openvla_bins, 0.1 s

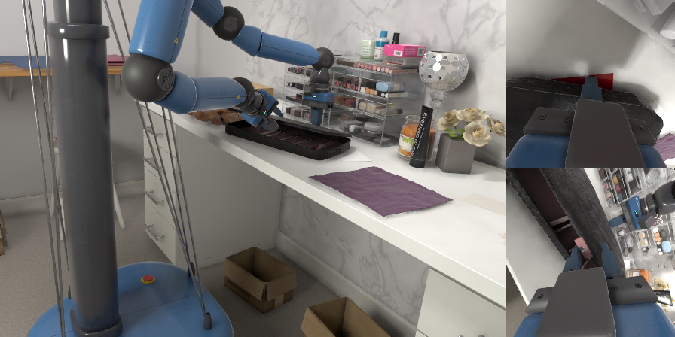R 58 -143 1327, 41 21 89, 61 -79 -9, 40. L 209 -136 1507, -5 94 32, 74 25 -62, 0. Base. Camera 1126, 6 -94 -32

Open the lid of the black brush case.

128 126 129 123 129 123 109 128 128 128 128 128 128 11 128 128 128
